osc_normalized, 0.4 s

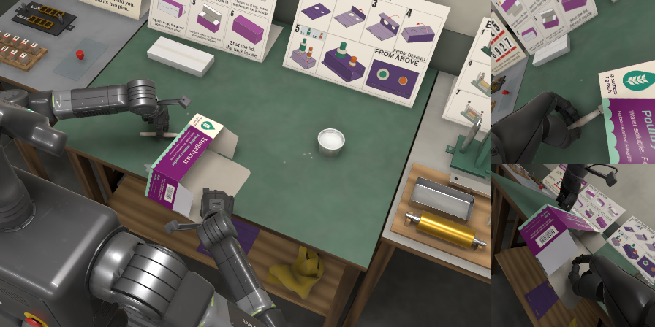R 370 -132 794, 16 14 -98, 89 41 21, 0, tips 32 78 95, 29 110 121, 5 40 64, -10 38 59, -22 37 54. L 529 101 833, -19 -9 -98, -90 -39 21, 8, tips 15 -35 124, 24 -58 125, 5 -59 125, -10 -42 56, -22 -42 51. Base. Camera -232 -493 1976, 54 24 -81, 42 -91 1

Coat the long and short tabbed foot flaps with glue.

[0.000, 0.000, 0.000, 0.000, 0.000, 0.000, 1.00, 0.000, 0.000, 0.000, 0.000, 0.000, 0.000, 0.000, 0.000, 0.000, 0.000, 0.000, 0.000, 0.000, 0.000, 0.000, 0.005, 0.036, 0.002, 0.000, 0.000, 0.000, 1.00, 0.000, 0.000, 0.000, 0.000, 0.000, 0.000, 0.000, 0.000, 0.000, 0.000, 0.000, 0.000, 0.000, 0.000, 0.000, 0.000, 0.000, 0.000]
